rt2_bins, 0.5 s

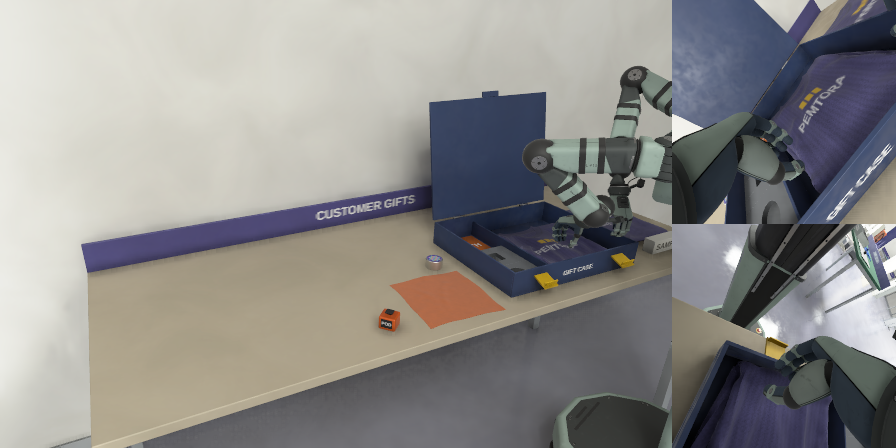R 247 -92 128, 17 -17 -97, -68 69 -24, 24, tips 12 21 104, 18 58 105, 3 57 105, -11 58 102. L 325 102 123, 12 -7 -99, -89 44 -13, 24, tips 13 -21 104, 18 -58 105, 4 -58 105, -11 -58 102. Base. Camera -264 1610 813, 68 -61 -40, -67 -74 -1

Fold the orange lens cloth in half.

0 128 129 128 129 128 128 179 128 128 128 128 128 128 128 128 128 128 128 128 128 129 128 128 128 128 178 128 128 128 128 128 128 128 128 128 128 128 128 128 128 128
